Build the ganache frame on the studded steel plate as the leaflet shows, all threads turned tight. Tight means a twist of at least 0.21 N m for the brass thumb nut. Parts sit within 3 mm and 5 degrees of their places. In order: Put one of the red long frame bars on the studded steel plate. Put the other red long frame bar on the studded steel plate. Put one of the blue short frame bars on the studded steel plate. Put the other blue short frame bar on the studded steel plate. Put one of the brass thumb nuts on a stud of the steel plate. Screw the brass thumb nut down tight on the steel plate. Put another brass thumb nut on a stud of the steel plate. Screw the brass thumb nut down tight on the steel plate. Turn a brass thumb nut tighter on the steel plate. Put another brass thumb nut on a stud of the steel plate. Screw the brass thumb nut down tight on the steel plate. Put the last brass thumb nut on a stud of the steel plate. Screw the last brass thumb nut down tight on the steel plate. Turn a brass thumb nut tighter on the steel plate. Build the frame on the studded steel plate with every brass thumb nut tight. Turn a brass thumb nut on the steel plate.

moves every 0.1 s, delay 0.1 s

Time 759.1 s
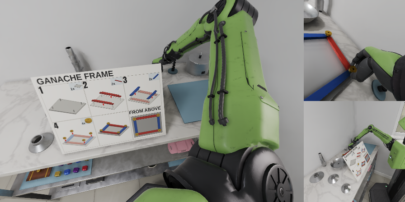C549 R508616410495600500443497582018t512531623i525564625m506563625r490543555e548524338 E462548

R499500500499507504500t510531486i496483494
R499500500500507504500
R499500499500507504500
R499500500500507505500
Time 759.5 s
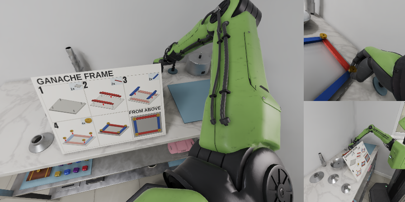C549 R508616410488599500451495587018t513530623i523565625m506562624r490543555e550525338 E462548

R499501500500507505500
R499500499500507505500
R499500499500507505500
R499501499501508506500
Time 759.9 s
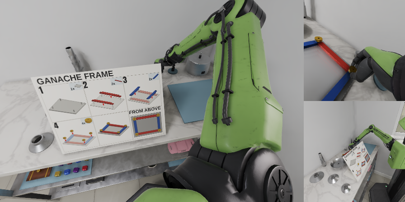C549 R508616410481598501461492592018t513531623i523565625m506562624r490543555e552525337 E462548

R500501499501509506500t511532487
R499500499501506504500
hold
hold
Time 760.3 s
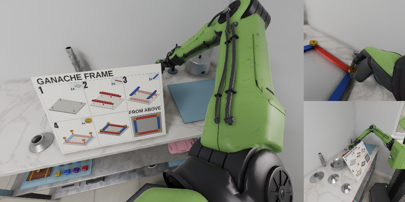C549 R508616410475597504470489595018t514531623i523565625m506562624r490543555e555525337 E462548

hold
hold
R499500500500500500500
hold
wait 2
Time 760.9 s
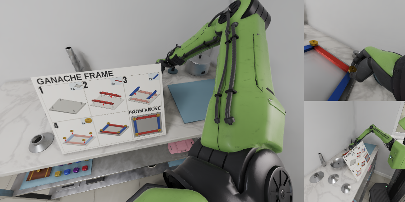C549 R508616410475597503470489595018t514530623i524566625m506562624r490543555e555525337 E462548

Rt506520493i499489496m499492496
Rt501503499i500498499m500498499
Rt500499500i500501500m500501500
Rt500498500i499503500m501503500
Rt501497500i499504500m500504500
Rt501494500i500506500m500507500r500499502
Rt502494500i501503500m500507500r500499505
